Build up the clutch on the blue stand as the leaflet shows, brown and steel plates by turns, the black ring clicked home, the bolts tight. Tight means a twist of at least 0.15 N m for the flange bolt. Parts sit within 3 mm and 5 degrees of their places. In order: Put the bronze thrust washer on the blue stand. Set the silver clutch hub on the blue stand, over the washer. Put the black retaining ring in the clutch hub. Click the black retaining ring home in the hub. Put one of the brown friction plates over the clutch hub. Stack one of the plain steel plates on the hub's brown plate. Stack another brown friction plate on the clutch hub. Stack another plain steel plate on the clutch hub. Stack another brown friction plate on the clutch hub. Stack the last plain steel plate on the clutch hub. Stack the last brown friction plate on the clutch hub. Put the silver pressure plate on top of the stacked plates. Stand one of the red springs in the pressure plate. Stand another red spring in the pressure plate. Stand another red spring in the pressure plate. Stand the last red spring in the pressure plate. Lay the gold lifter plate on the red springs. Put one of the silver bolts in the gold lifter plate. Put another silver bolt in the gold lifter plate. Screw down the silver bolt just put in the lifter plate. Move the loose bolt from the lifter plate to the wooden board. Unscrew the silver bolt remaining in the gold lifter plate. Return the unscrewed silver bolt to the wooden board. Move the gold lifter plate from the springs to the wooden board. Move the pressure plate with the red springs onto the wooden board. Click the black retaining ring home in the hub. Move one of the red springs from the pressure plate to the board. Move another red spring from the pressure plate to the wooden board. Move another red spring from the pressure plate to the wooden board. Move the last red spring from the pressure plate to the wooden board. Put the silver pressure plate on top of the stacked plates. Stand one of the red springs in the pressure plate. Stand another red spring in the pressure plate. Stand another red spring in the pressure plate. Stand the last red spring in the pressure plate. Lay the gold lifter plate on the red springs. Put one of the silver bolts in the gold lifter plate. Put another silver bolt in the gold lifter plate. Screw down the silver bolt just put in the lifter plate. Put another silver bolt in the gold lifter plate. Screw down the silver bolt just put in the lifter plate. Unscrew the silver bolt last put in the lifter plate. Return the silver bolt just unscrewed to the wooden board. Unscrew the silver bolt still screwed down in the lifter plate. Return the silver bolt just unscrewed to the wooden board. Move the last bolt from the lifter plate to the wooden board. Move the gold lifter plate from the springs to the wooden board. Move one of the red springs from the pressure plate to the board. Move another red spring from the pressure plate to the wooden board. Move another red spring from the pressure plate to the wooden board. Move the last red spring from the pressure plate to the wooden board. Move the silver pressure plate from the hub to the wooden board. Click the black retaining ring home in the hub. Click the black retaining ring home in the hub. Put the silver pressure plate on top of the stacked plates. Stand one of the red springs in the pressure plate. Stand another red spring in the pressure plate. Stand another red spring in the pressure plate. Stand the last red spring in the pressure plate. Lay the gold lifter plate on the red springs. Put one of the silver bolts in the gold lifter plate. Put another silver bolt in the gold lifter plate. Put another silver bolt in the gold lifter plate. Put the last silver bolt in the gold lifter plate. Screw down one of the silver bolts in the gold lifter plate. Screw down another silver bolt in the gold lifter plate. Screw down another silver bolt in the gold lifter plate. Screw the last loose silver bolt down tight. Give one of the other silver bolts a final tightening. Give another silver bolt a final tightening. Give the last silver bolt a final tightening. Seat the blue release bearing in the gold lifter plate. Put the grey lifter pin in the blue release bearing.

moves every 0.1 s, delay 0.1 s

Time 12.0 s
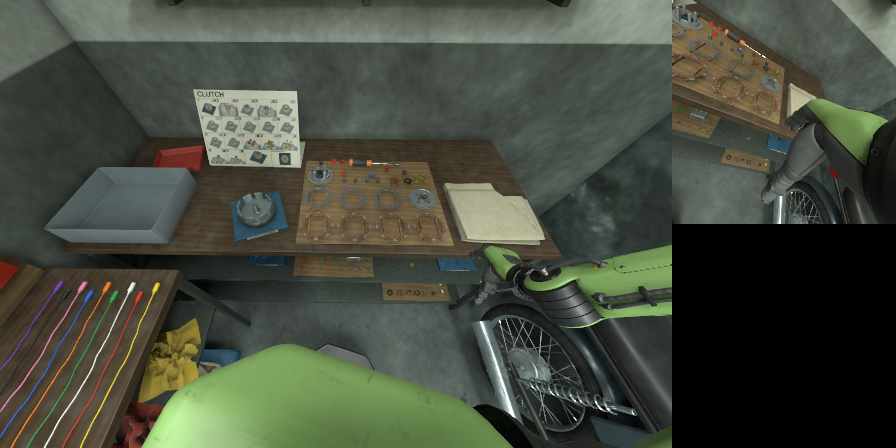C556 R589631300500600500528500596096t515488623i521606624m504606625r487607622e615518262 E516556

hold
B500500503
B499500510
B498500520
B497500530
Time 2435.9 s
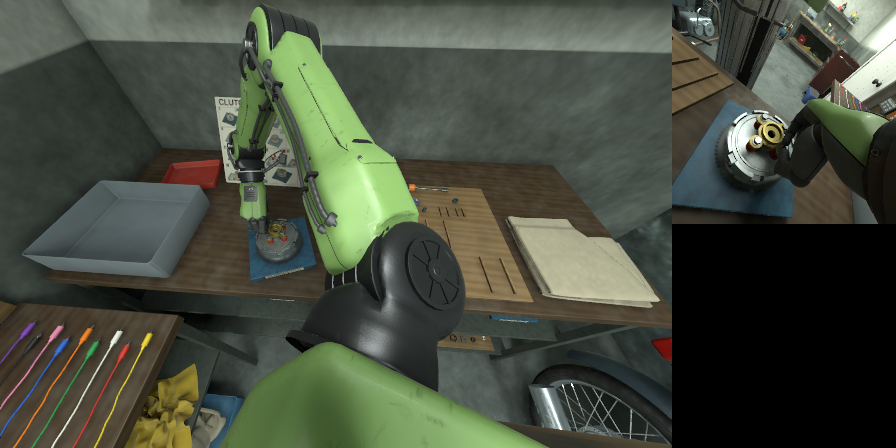C552 R453630347500600499504499400000t518535606i519556608m507543572r490540564e485527346 E434552

R500500500501507500500t500506497i501493496m500500497r500500497
R500500501502513500500t501507497i502492496m500500497
R500500501502515500500m500500497r500500497
R500500501501516500500t501508496i502491495m500500497
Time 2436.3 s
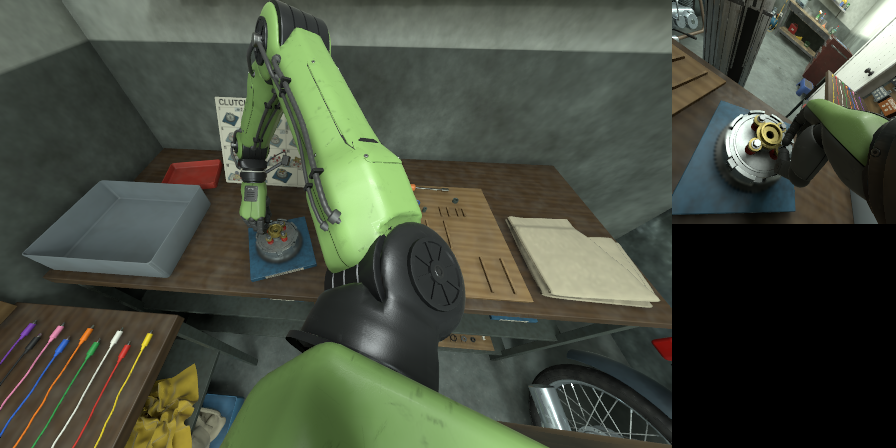C552 R453630347500600501491501400000t518535606i519555608m507543569r490540561e488526347 E434552

R500500501501516500500m500500497r500501497
R501500501500516500500
R501500501500516501500m500501497
R501500501499516501500r500501499
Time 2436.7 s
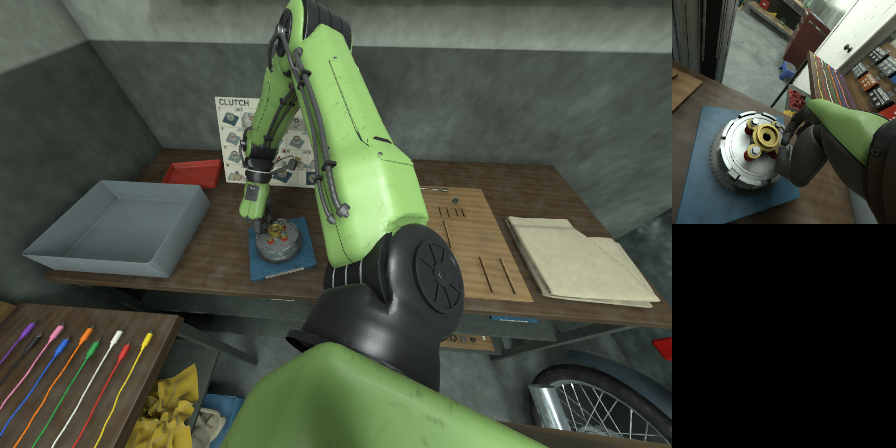C552 R453630347500600502468502405000t518535607i520555608m507543565r490541557e496525349 E434552

R501500501498516500500
R501500501498516500500
R501500501497516500500m500501499r499501499
R501500501497516500500
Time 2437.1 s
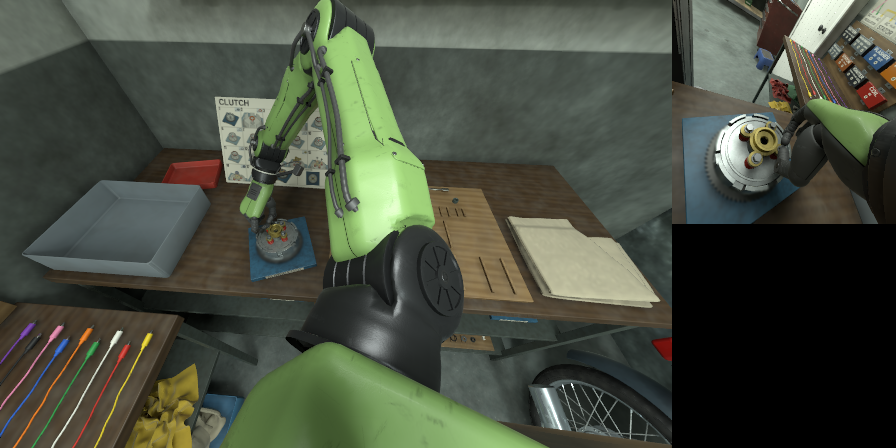C552 R453630348500600499447499415000t518535606i520555609m507544563r490542557e504526351 E434552

R501500501496516500500
R501500501495516499500
R501500501495516499500
R501501501495515499500t500506497i500493496
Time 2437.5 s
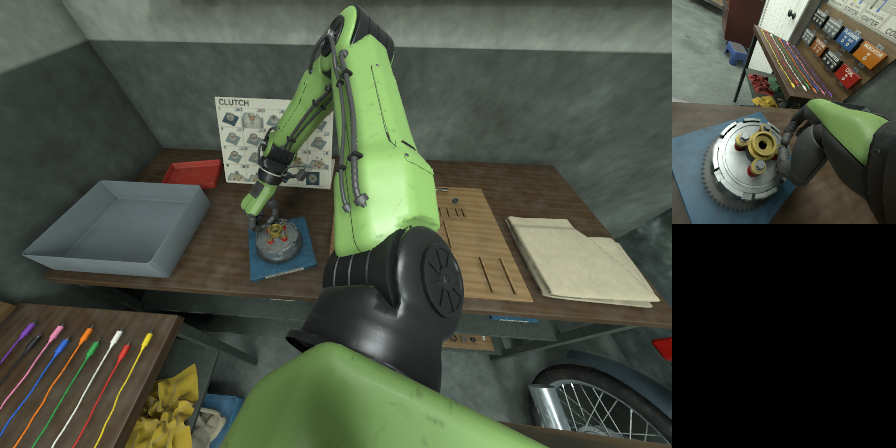C552 R453630348500600493428495431000t518535606i520555609m507545562r489543556e511529353 E434552

R501500500497509499500t500502499i500498499
R501500500499503500500t500499500i500501500
Rt500497500i500502500
R500500500500500500500t500496500i500504500
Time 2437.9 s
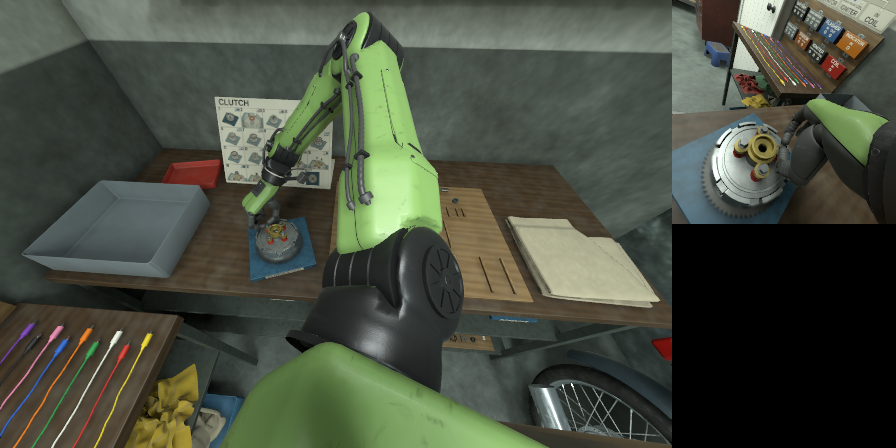C552 R453630348500599489421493439000t518535606i520556609m507545562r489543556e515530353 E434552

Ri500504500
R500500500t500499500i499504499m500499504r500499503
Rm500499506r500499505
Ri498501499r501499505
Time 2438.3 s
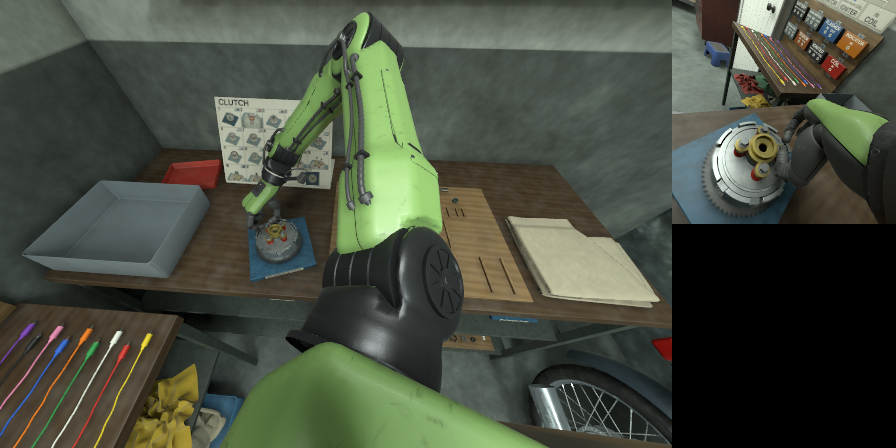C552 R453630348500599489421493439005t518532606i520561608m507544564r489542557e515531353 E434552

Rm500500506r501499506
Ri499500500m500500506r500499505
Rm500499505r500499504
Rm500500502
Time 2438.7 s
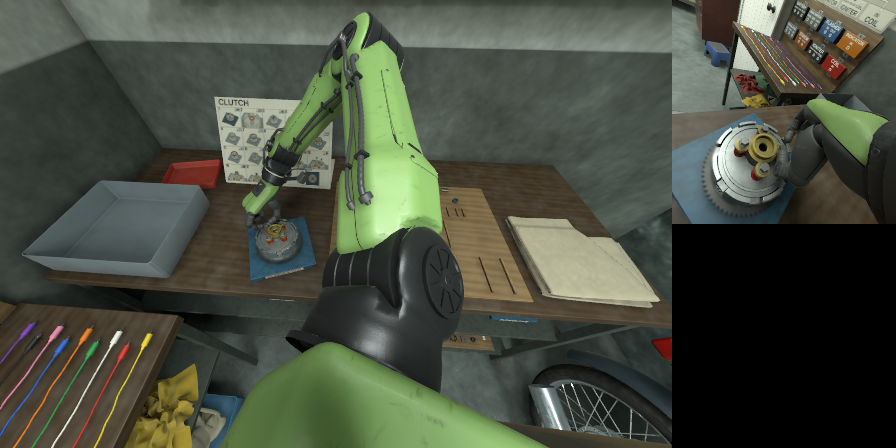C552 R453630348500599489421493439005t518532606i518561608m507544572r490541564e515531353 E434552

R500500499500499500500m500500501
R500500499503494501500
R500500499505488501500
R500499499505485501500
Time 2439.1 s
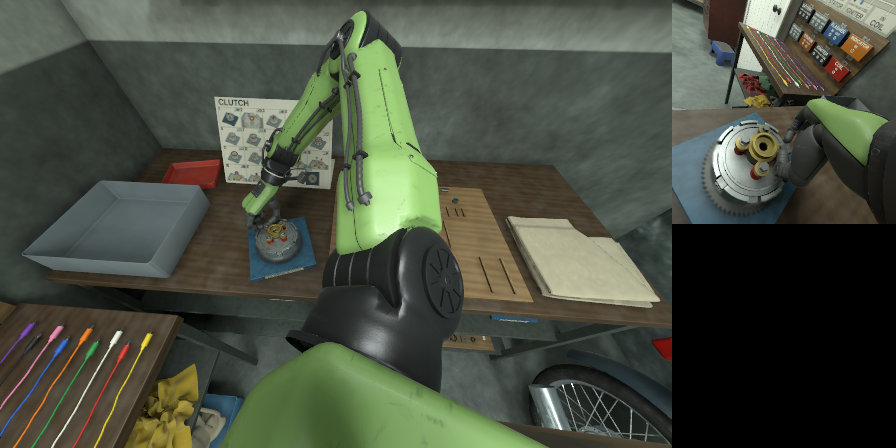C552 R453630348500600491425494434005t518532606i518561608m507544574r490540566e514530353 E434552

R499500499505484501500
R500500498504484500500
R500500499504484500500
R500500499503485500500
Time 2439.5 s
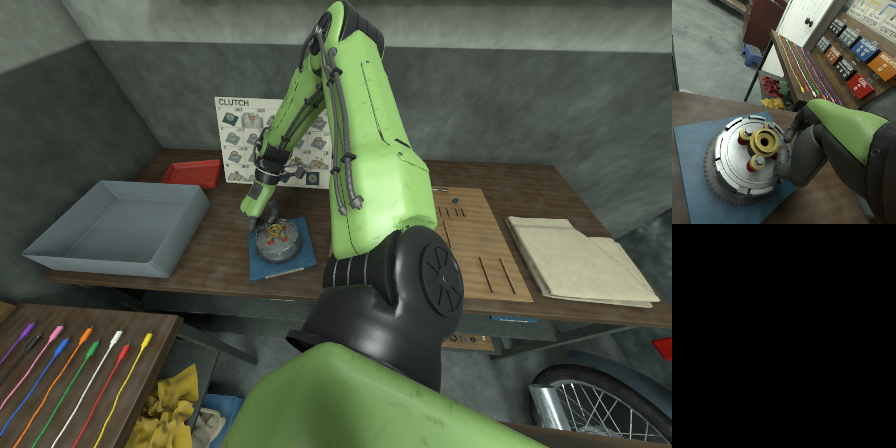C552 R453630347500600498443498418005t518532606i518561608m507544574r490540566e507527352 E434552

R500499499503485500500
R500500499502484500500
R500500499501484500500
R500500499501484500500
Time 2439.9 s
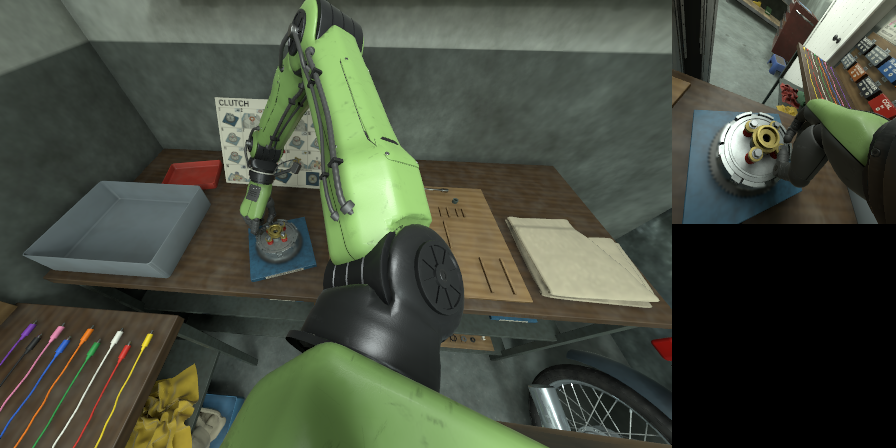C552 R453630347500600502463501407005t518532606i518561608m507544574r490540566e499525350 E434552

R500500500500484500500
R500500499500485499500
R500500499499485499500
R500499500498484500500
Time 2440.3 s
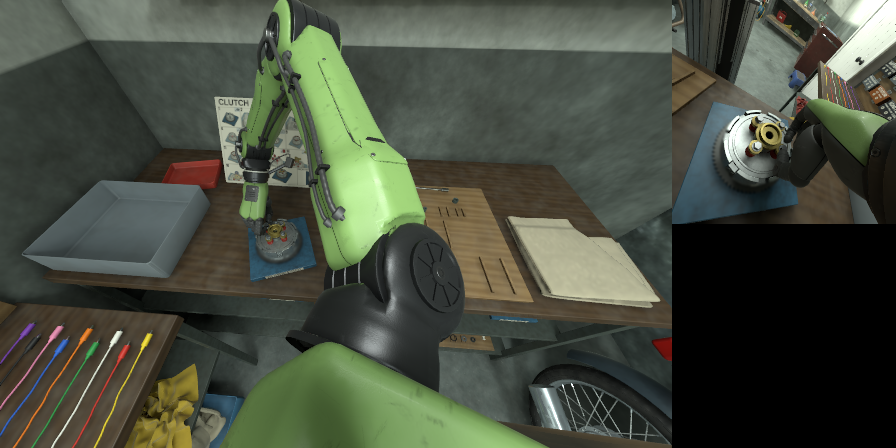C552 R453630347500600501486501401005t518532606i518561608m507544574r490540566e491525348 E434552

R500500500498485500500
R500500500499491500500
hold
hold
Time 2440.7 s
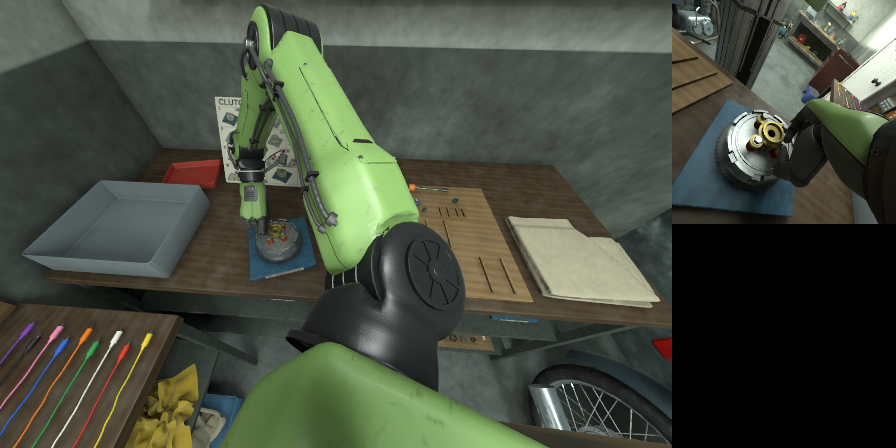C552 R453630347500600499504499400005t518532606i518561608m507544574r490540566e485527346 E434552

Rt499504500i500496500
Rt499505500i500495500
hold
Rt500502500i500495500
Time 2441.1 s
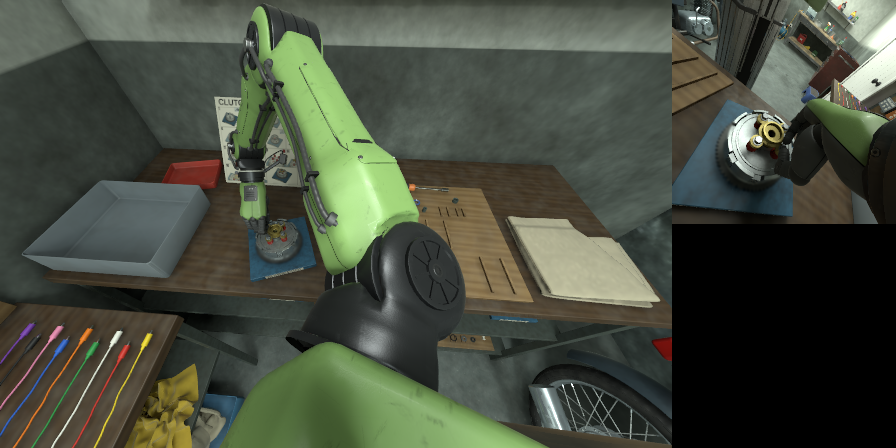C552 R453630347500600499503499400000t517536606i518558608m507544574r490540566e485527346 E434552

Rt500497500i500497500
Rt501500498i501497498
Rt501504497i501495496m500500497r500500497
Rt501507496i501494495
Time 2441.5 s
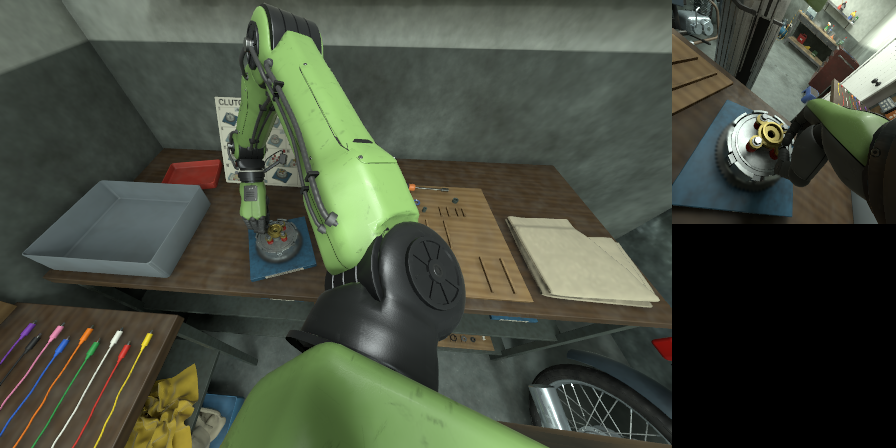C552 R453630347500600499503499400000t517535606i519556608m507544574r490540566e485527346 E434552

Rt501506497m500500497r500500497
Rt501507497i502492496m500500497r500500497
R500500500500501500500m500500497
R500500500501507500500m500500497r500500497
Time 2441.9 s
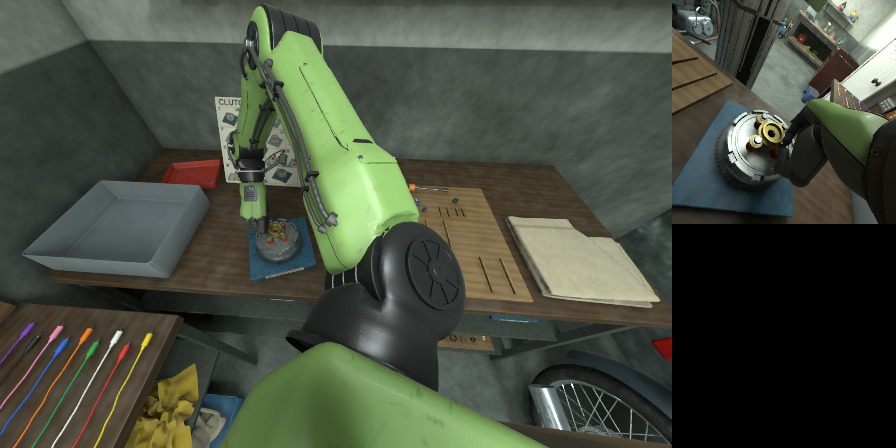C552 R453630347500600499503499400000t518535606i519556608m507544570r490540561e485527346 E434552

R501500500502513500500t500507497m500500497r500501497
R501500500502516500500
R500500500502517500500m500500497r500501498
R500500500501517500500
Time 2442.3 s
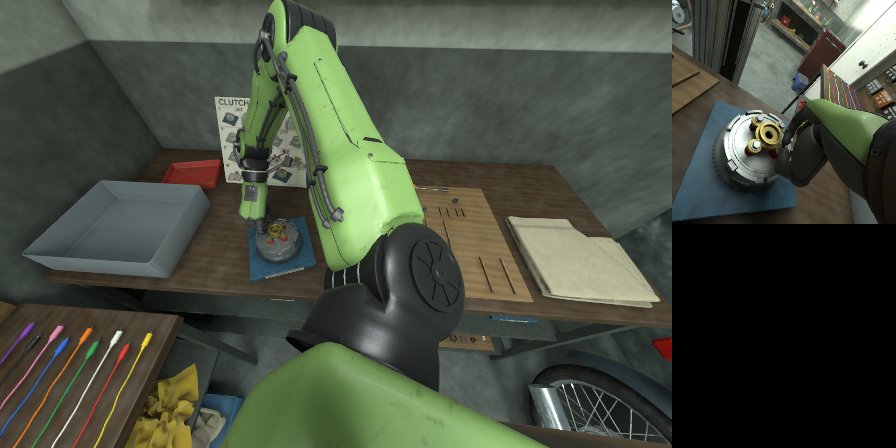C552 R453630347500600502484502401000t518535606i520556608m507544566r490541558e490525348 E434552

R500500501500517501500m500500497r500501498
R501500501499517501500
R500500501499517500500
R500500501498517500500m500501499r500501499
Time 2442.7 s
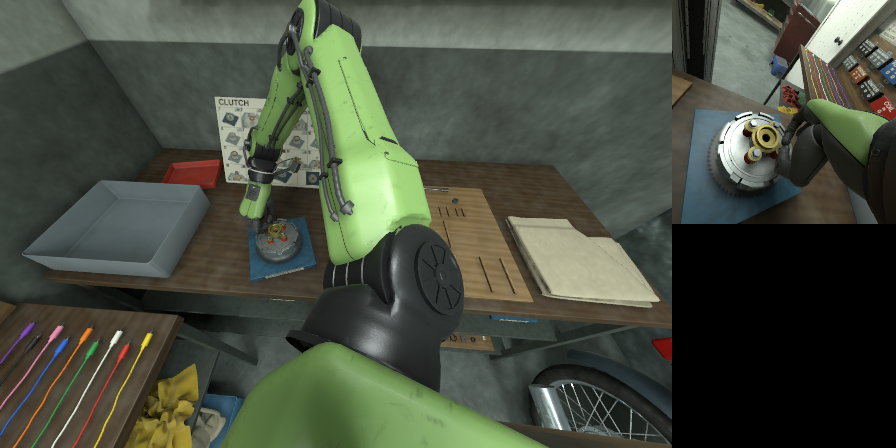C552 R453630347500600501459501409000t518535606i520556608m507544563r490542556e499526350 E434552

R500500501497517500500
R501500501497517500500
R500500501496516500500
R500501501495516500500
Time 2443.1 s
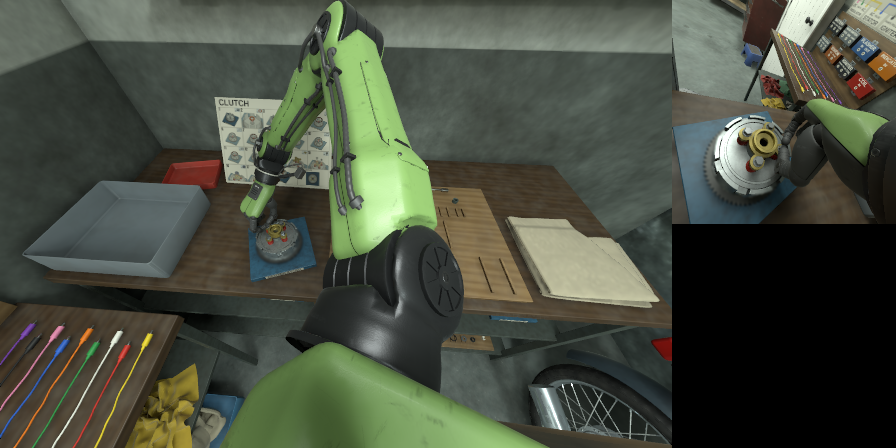C552 R453630348500600497438498422000t518535606i520556608m507545562r490543555e507527352 E434552

R500501501495516499500
R500500501494516499500
R500500501494515499500t501505497i501494496
R500500501496510499500t500502499i500498499
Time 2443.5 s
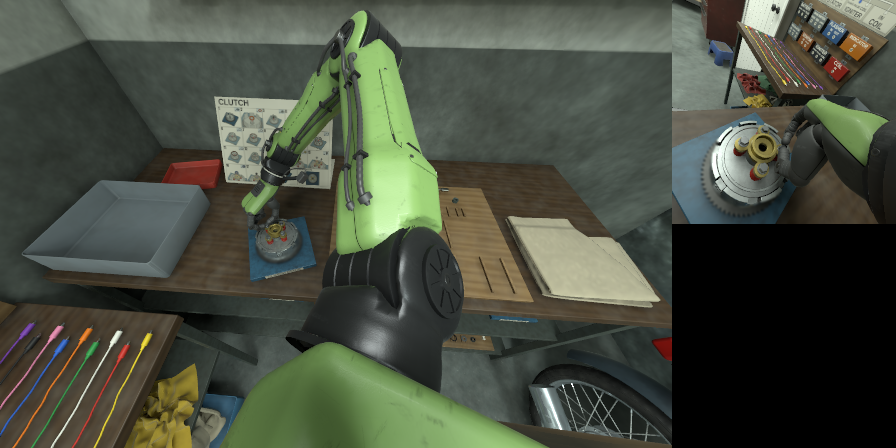C552 R453630348500599489421493440000t518535606i520556608m507545562r490543555e514530353 E434552

R500500500t500499500i500501500
Rt500497500i500502500
Rt500496501i500504500
Rt500497500i499505500m500499503r500499503
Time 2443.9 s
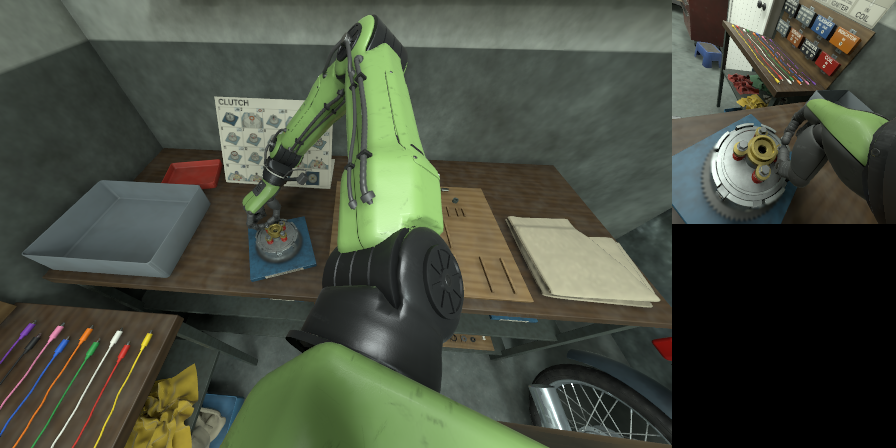C552 R453630348500599486417492444002t518534606i520557608m507545562r490543555e517531354 E434552

Rt500499500m500498507r500499505
Ri498502500m500499509r500499505
Rr500499505
Ri499500499m499501505r500499505
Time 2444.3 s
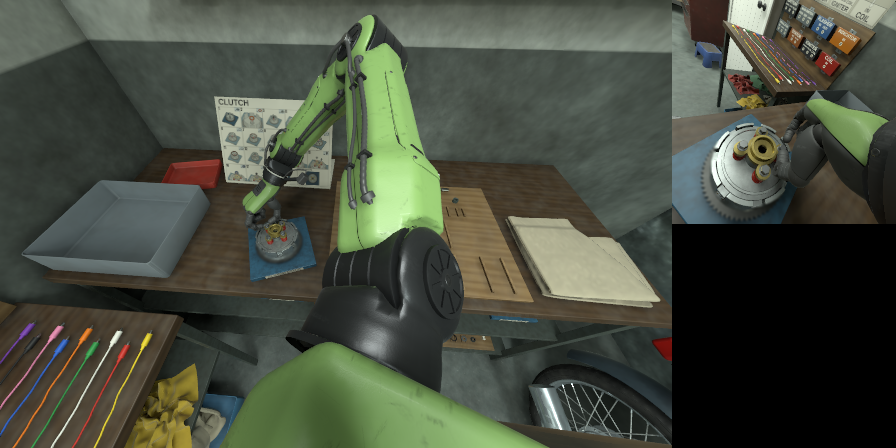C552 R453630348500599486417492444005t518532606i519562608m507543570r490542560e517531354 E434552

Rr500499505
Rr500499503
Rm500500501
R500500500501499500500
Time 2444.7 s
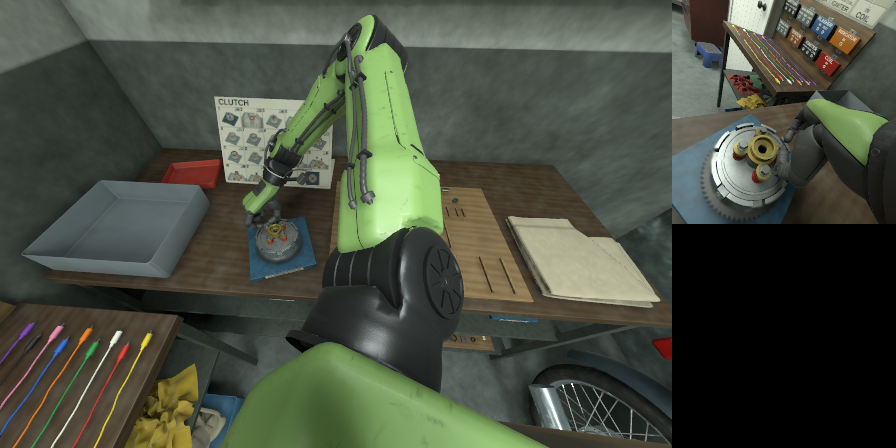C552 R453630348500599486417492444005t518532606i518562608m506544573r490541566e517531353 E434552

R501500499503493501500
R501500499505487501500
R500500499506484501500
R499500499506484501500
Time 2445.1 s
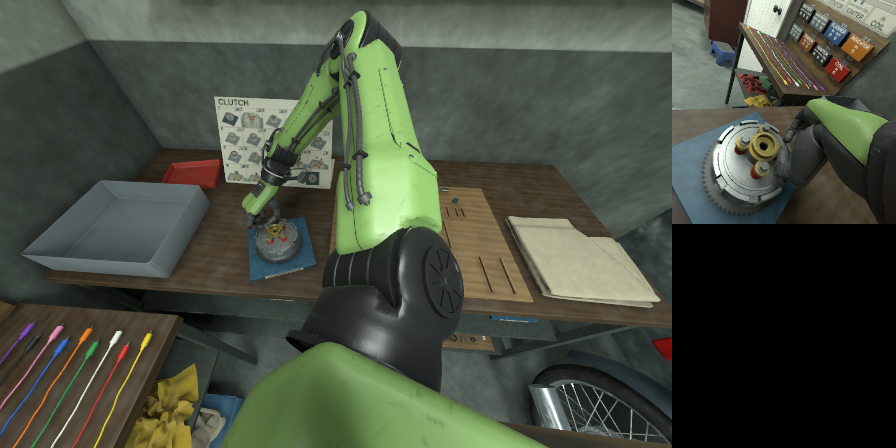C552 R453630348500600491425494434005t518532606i518562608m506543574r490540566e514530353 E434552

R500500499504490500500
hold
hold
R500500500t499504500i500496500
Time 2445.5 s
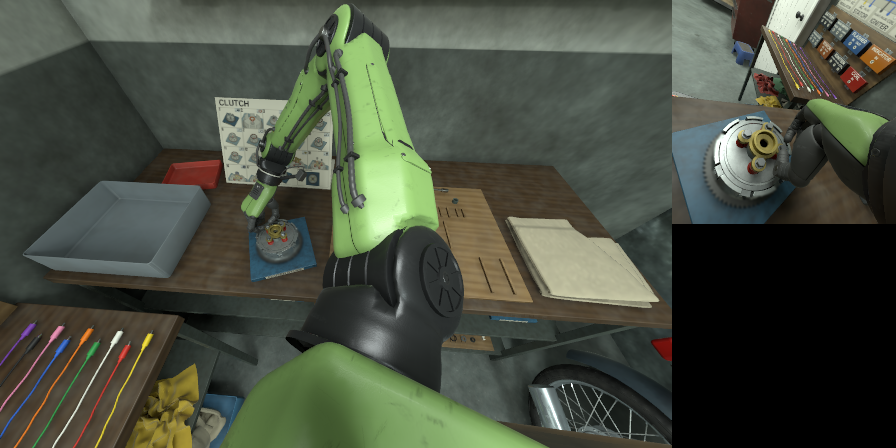C552 R453630348500600496434497425005t518532606i518562608m506543574r490540566e509528352 E434552

Rt500505500
Ri501495500
Ri501495500
Rt500496500i501495500
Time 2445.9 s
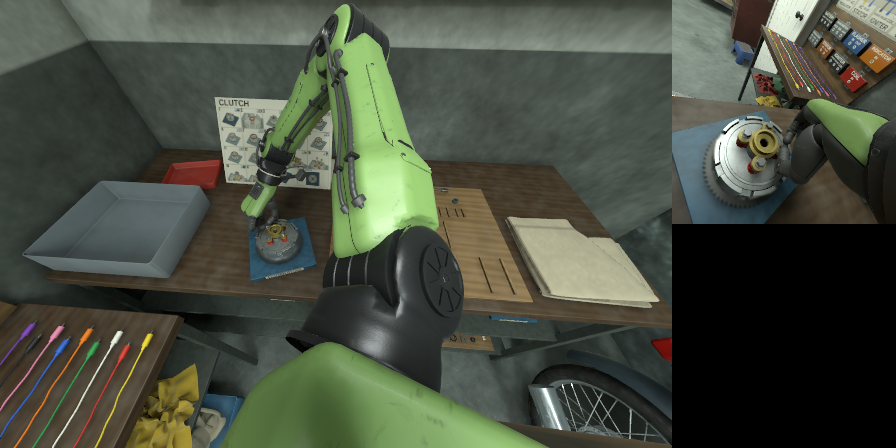C552 R453630348500600496434497425000t518536606i519558608m506543574r490540566e509528352 E434552

Rt500497500i500499500
Rt500501499i500497498m500500499r500500499
Rt501505497i501495496m500500497r500500497
Rt500504498i500496497
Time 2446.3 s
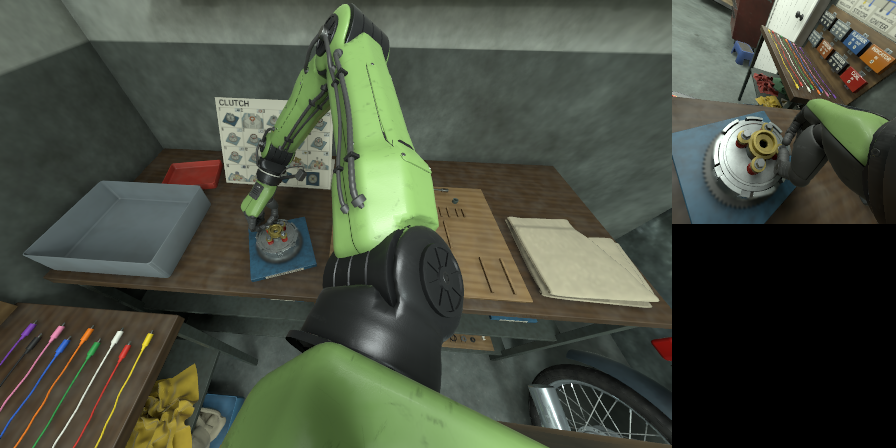C552 R453630348500600496434497425000t518535606i519556608m506544573r490540565e509528352 E434552

Rt500505498i501494497m500500497r500500497
Rt500506498m500500497r500500497
Ri501493497m500500497
R500500500499501500500t501507497i502492496m500500497r500500497
R500500501497507500500m500500497r500501497
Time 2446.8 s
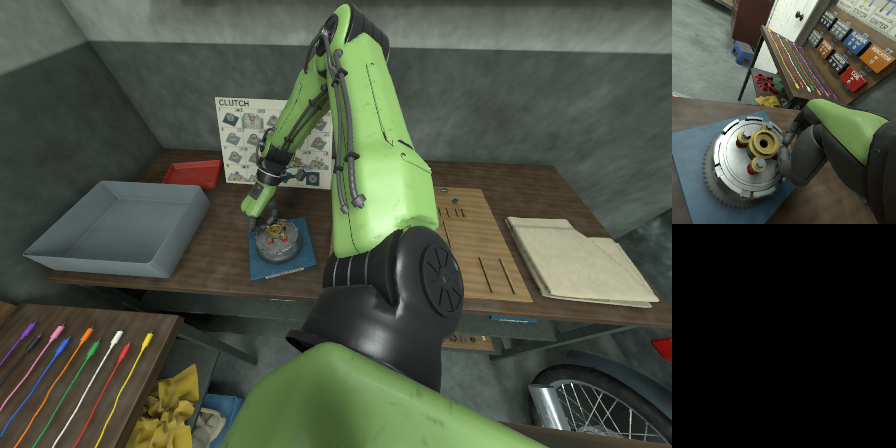C552 R453630348500600496434497425000t518536606i519556608m506544569r490540561e509528353 E434552

R500500501495513500500m500500497
R501500501494515499500m500500497r500501498
R501501501494515499500t500505497i500494496
R500501500497510499500t500502499i500498499m500500501r500499500
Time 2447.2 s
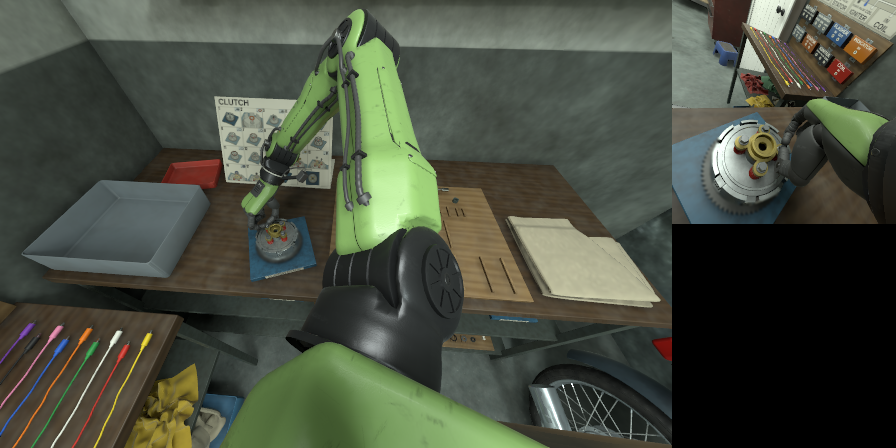C552 R453630348500599490423494437000t518536606i520556608m506544565r490541558e514530353 E434552

Rt500499500i500501500r500499501
R501500500t500498500i500502500
R501500500500500500500t500495502i500504500
Rt500497500
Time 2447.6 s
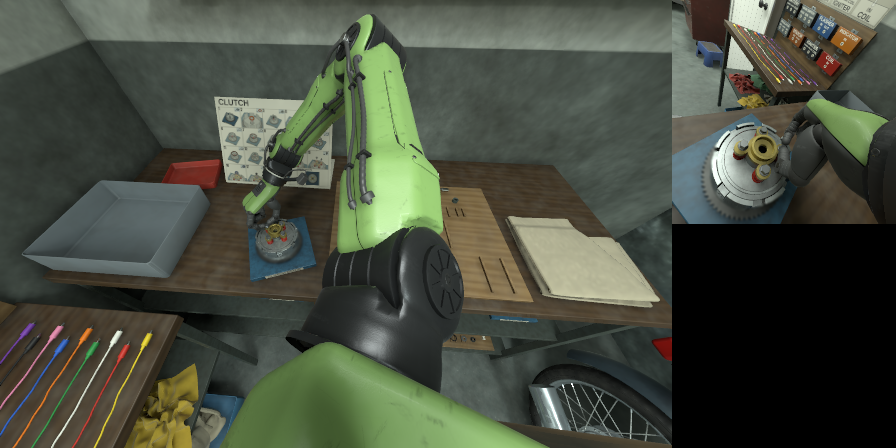C552 R453630348500599487418493444000t518535606i520557608m506544566r490541558e516531354 E434552

Rt500499500i499504500m500500503r500500503
Rm500500506r500500505
Rm500500506r500499506
Rm500500505r500500505
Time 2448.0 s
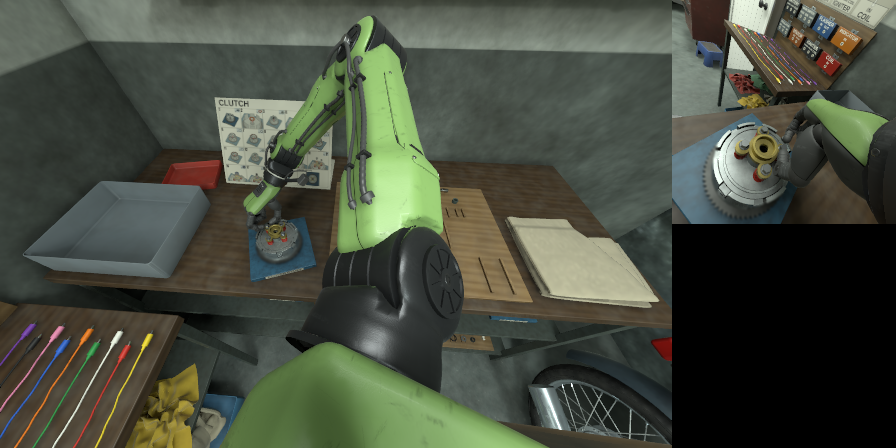C552 R453630348500599487418493444005t518533606i519561608m506544569r490541561e517532354 E434552

Rr500500503
hold
Rm500500501
R499500500500499500500
R499500499503493501500
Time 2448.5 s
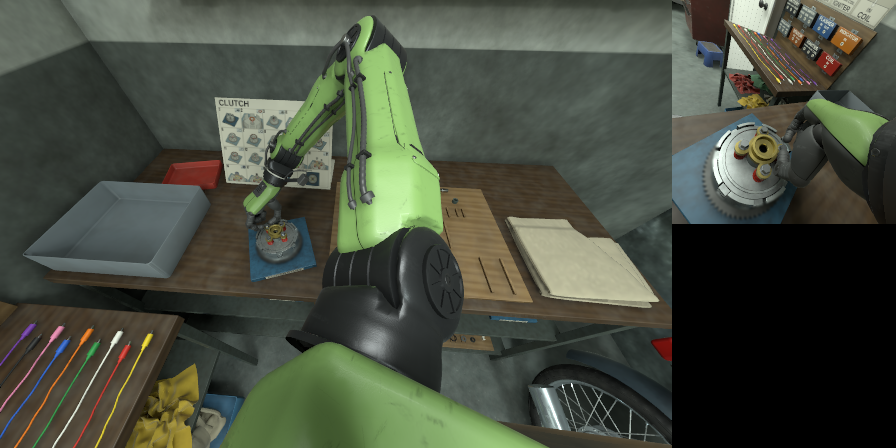C552 R453630348500599487418493444005t517533606i518562608m506543574r490540566e517531354 E434552

R499500499505486501500
R500499499506484501500
R499500499506483501500
R500500499505483501500
